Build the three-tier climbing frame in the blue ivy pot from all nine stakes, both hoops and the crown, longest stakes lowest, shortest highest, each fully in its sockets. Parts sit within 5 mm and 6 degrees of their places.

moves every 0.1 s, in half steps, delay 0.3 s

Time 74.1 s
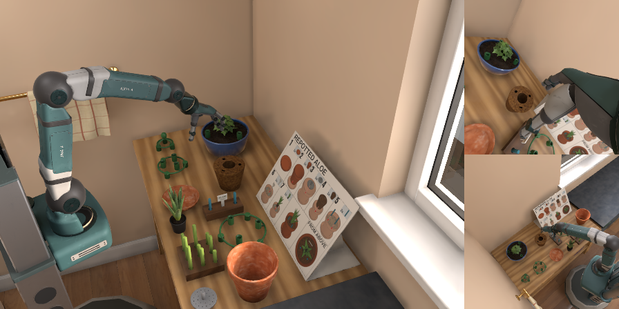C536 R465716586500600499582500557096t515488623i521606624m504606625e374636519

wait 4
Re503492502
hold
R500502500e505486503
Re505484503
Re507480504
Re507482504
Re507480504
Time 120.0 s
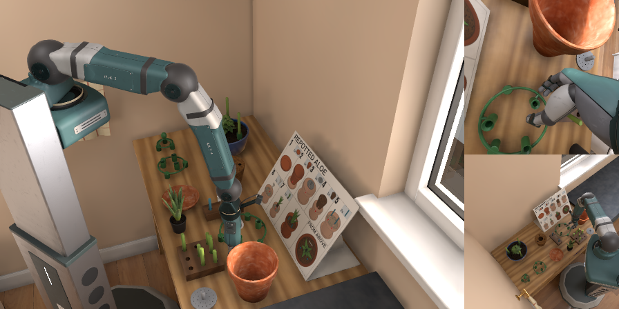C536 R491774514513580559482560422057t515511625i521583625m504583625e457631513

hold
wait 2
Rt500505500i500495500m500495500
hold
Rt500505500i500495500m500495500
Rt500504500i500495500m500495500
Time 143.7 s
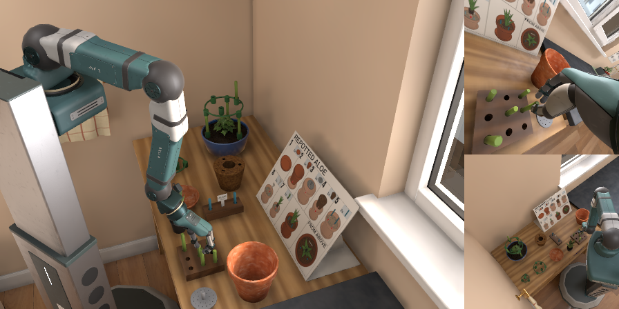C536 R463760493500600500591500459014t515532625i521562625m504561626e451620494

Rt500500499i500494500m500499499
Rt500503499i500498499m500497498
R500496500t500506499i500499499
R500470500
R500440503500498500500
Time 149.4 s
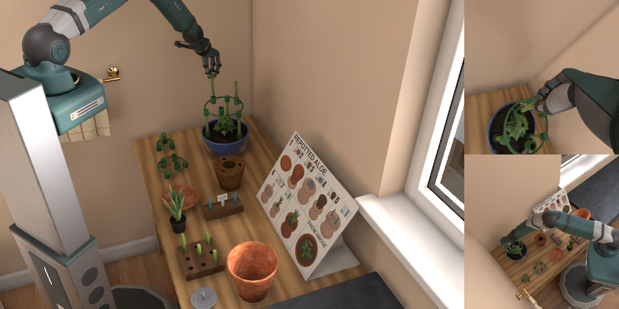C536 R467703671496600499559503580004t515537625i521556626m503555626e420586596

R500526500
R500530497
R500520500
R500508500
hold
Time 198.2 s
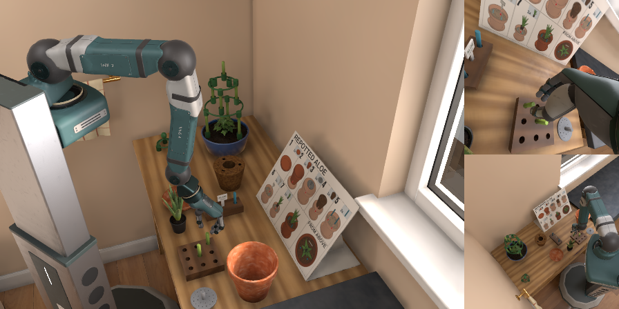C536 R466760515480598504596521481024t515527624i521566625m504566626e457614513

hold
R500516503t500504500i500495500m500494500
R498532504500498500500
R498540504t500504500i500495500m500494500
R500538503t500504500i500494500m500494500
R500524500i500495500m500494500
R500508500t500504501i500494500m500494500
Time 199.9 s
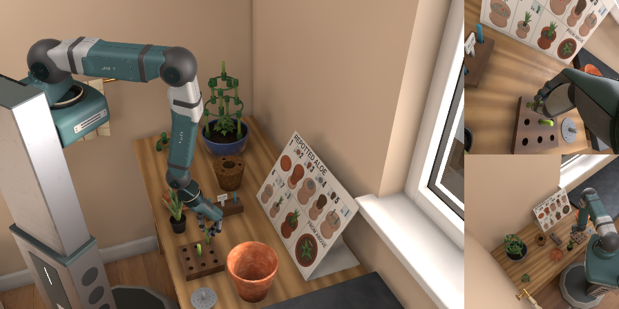C536 R466762516480598504596521482005t516535624i521554625m504555626e457617513

R514446599499470498500t500505498
R512446603500470500500
R513446605502470499500t500505499
R513448605502472499500
R513448605502472499500
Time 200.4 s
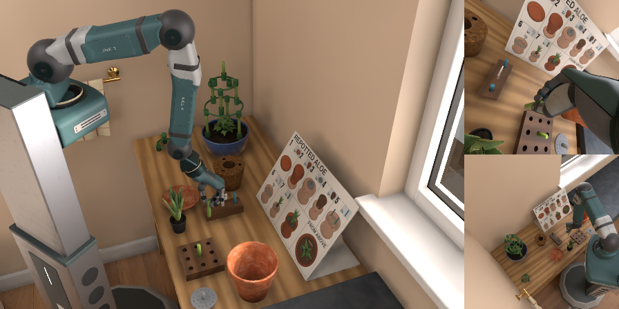C536 R469745533481598499598519501004t516535624i521554625m504555626e456599529

R512446606502472499500
R512446606502474499500
R513446605502476499500
R513446605500476500500
R513446605500476500500
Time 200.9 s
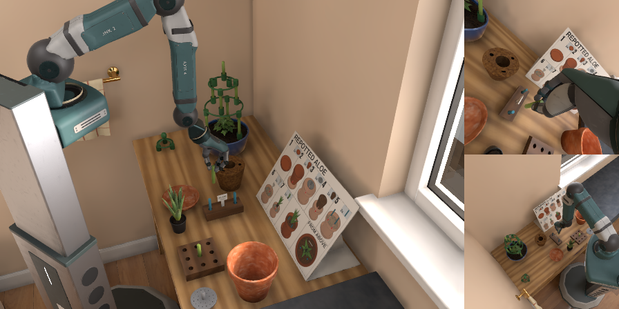C536 R472730559483598494595518526004t516536624i521554625m504555625e449585549

R510446604502478499500
R510446604502480499500
R512446603502480499500
R512446603502482499500
R512446603502482499500
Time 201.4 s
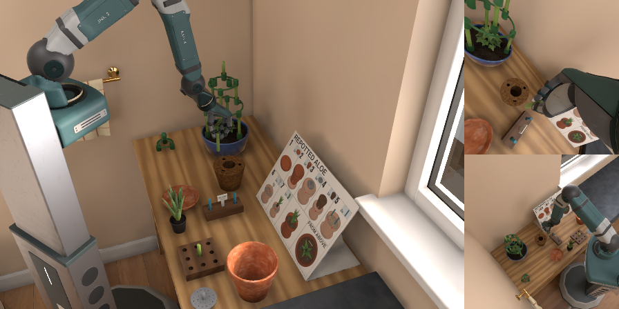C536 R476716586486599491587517547004t516536624i521554625m504555625e438574562

R510446602502484499500
R510446602502484499500
R512446600502486499500
R513446602502486499500
R512446603502486499500
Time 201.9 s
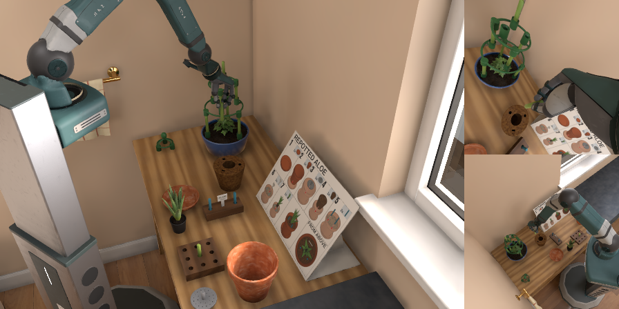C536 R479701613489599489578516561004t516536624i521554625m504555625e429569570

R510446602503488497500
R511448599503488497500
R511452593502490499500
R511460583502492499500
R507492557502494499500
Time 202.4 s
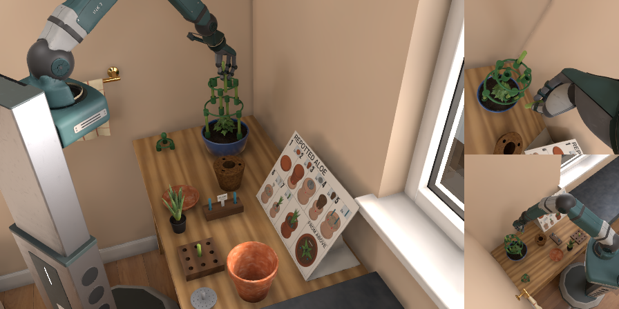C536 R482687639491599489569514571004t516536624i521554625m504555625e423570577

R502520530
R499522511
R500508503
R500500500
hold
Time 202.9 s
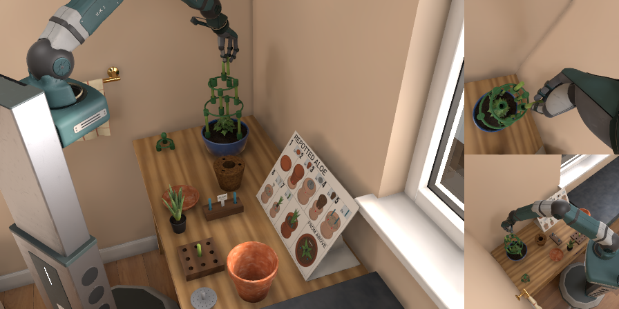C536 R485681657493599489564513575004t516536624i521554625m504555625e423577584

hold
R502510499498498501500
R504520499497498500500
R504524499
R502524499
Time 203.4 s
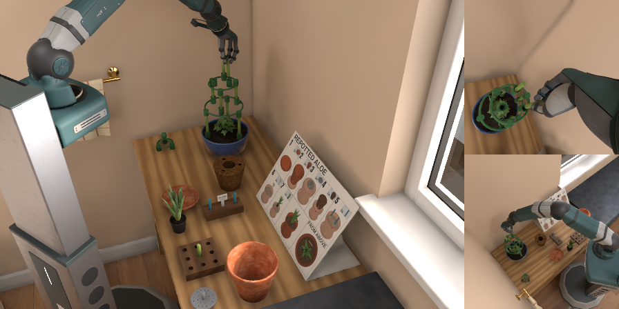C536 R485682657493599489565513575004t516536624i521554625m504555625e423577584

R500528500
R500532500
R500524500
R500508500500500500500
hold
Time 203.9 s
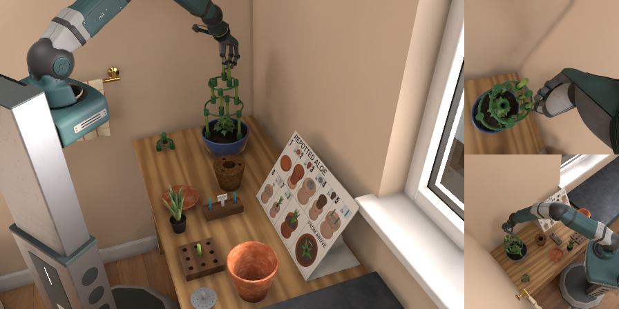C536 R485689657493599488564514576004t516536624i521554625m504555625e425581586

hold
hold
hold
R500498500t500502499i500499500m500498499
R500494500t500499500i500500501m500499500
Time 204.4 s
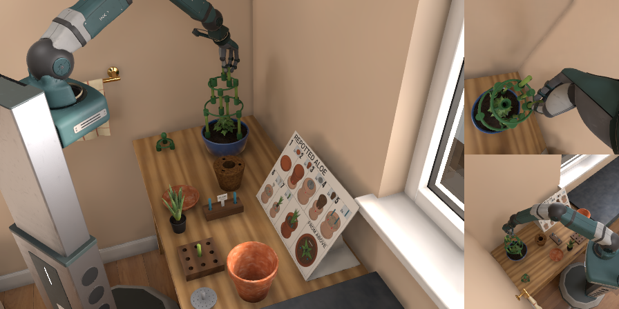C536 R485692657493599488564514576004t516536624i521554625m504555625e425583586

R500490500t500498500i500502500m500502500
R500482500t500496500i500504500m500505500
R500462497t500491500i500512500m500510500
R498450488t500493500i500510500m500511500
R493464461498504501500t499496500m500507500
R488492431498508501500
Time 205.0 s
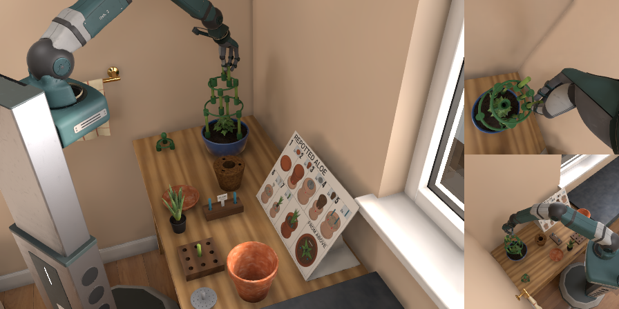C536 R485689657493599488564514576008t516533624i521556625m504557626e425582586

R486518410498510501500
R485536402498512501500m501500500
R485544400498512501500
R484544401498512501500
R485544400498514501500
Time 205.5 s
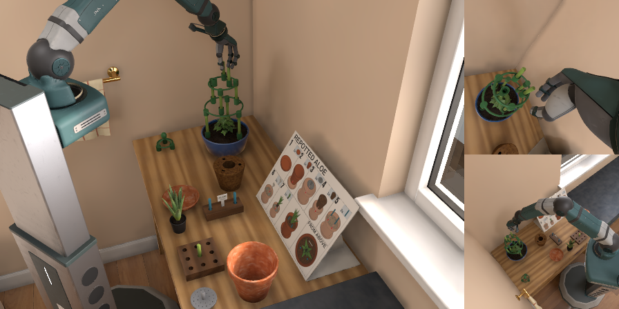C536 R483684644492599488567514573024t515527624i521566625m503567626e423571579

R485544400500514503500
R484544398497516503500
R485544400498516501500
R487544398498516501500
R485544397498518501500
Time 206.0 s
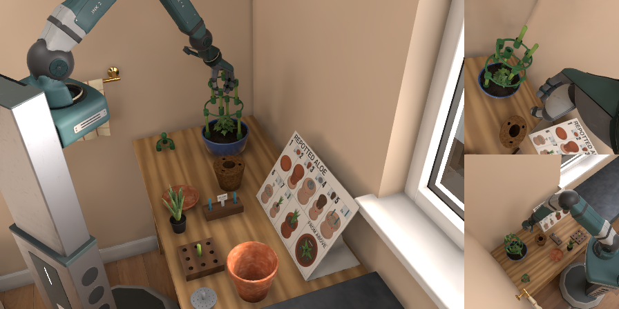C536 R479696618489599489575515564024t515527624i521566625m504567626e426567571

R485544397498520501500
R485546397498520501500
R485546397498520501500
R485544397498522501500
R485544397498524501500
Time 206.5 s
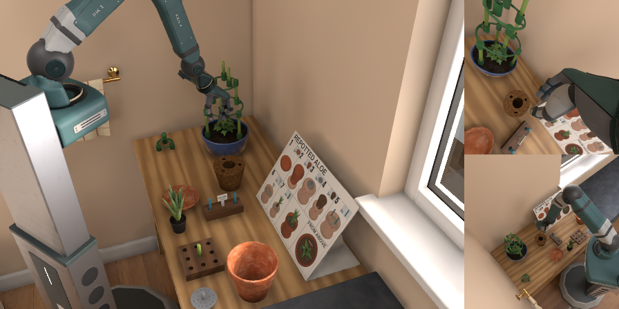C536 R474708592486599491585516551024t515527624i521566625m504567626e433568563

R487544395498526501500
R487544395498526501500
R484544395498526501500
R484544395498528501500
R484544395500530500500
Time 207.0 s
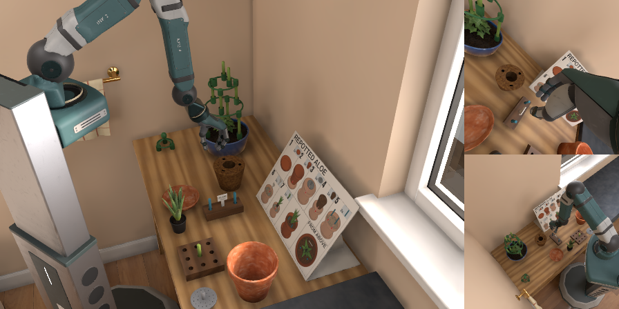C536 R470720565483598494593518532024t515527624i521566625m504567626e443575552

R483544394500532500500
R483544394498532501500
R483544394498532501500
R484544395498532501500
R484544395498532501500
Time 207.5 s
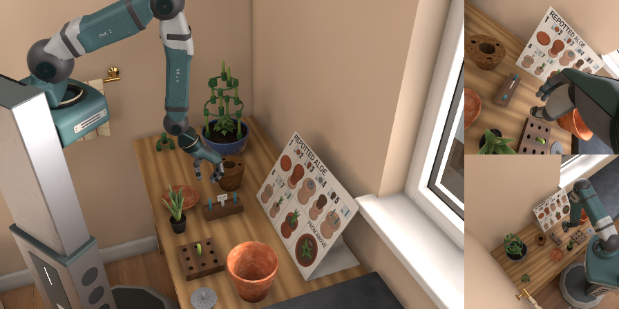C536 R466732539481598499598519506024t515527624i521566625m504567626e452586534

R484548398498530501500
R486562410498526501500
R489576428500522500500
R492572454500514500500
R496558477
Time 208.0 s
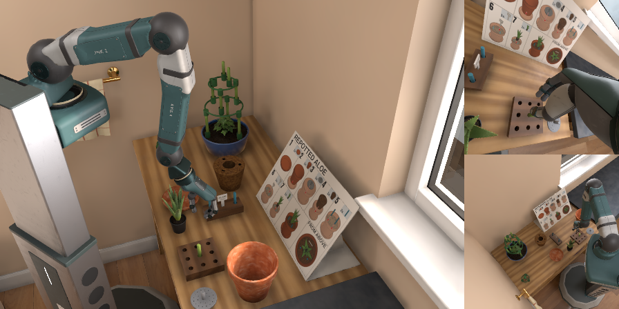C536 R462744512480598505595520477024t515527624i521566625m504567626e454599510

R498532491
R497510497
hold
R499500498
hold
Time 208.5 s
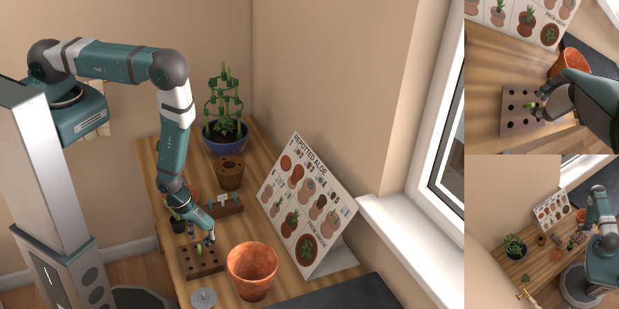C536 R461760502480598507592521467024t515527624i521566625m504567626e454615501

hold
R500516503t500505500i500496500m500494500
R498532504
R498540504t500505500i500496500m500494500
R498538501t500505500i500496500m500494499
